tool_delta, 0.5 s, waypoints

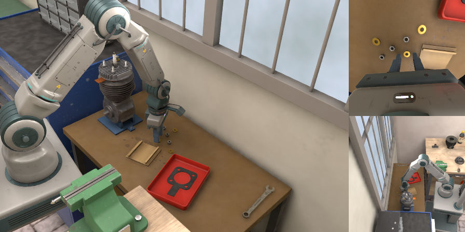R -46 917 1051, -1 100 1, -28 1 -96, 32. Base. Camera 943, 1 61 79, 100 -2 0

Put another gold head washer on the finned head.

R500500514500500500500
